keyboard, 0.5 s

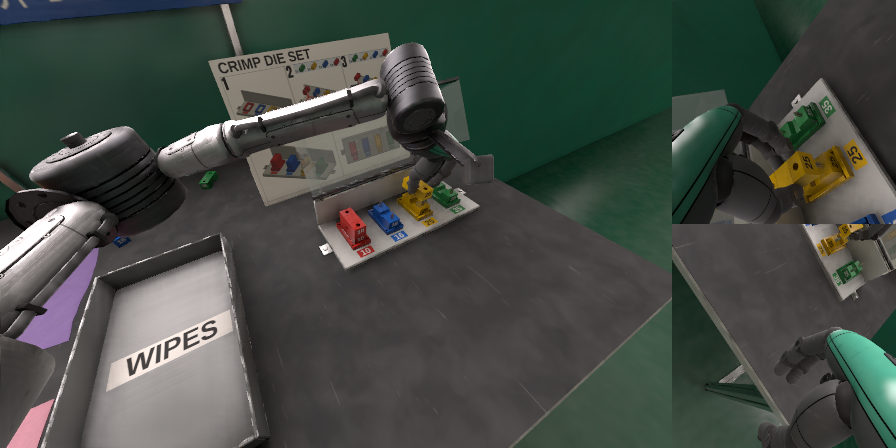R 428 225 92, 25 96 -10, -71 25 66, 47, tips 15 16 124, 24 78 126, 6 78 125, -10 40 66, -22 39 59. L 143 262 349, -14 95 28, -87 1 -48, 18, tips 15 -30 124, 24 -62 125, 6 -63 125, -11 -43 56, -22 -42 51. Base. Head 12 28. Camera 340, -5 72 70, 100 7 0

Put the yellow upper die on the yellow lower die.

R> x1 L> d1 f2 w2 x15
